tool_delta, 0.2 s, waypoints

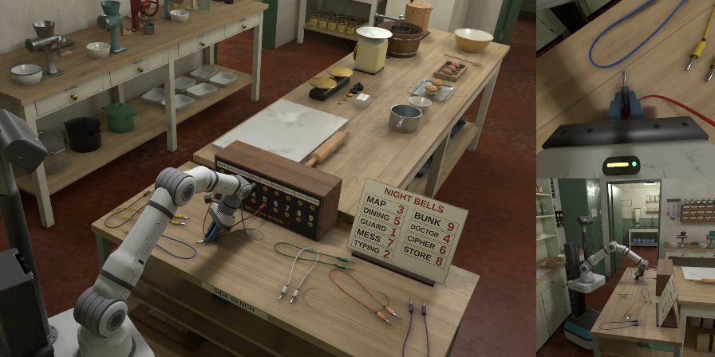R -143 1281 1584, -45 86 -23, -45 0 90, 13. Base. Camera 1297, 3 54 84, 100 -6 0

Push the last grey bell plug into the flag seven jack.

R499500502500500500488
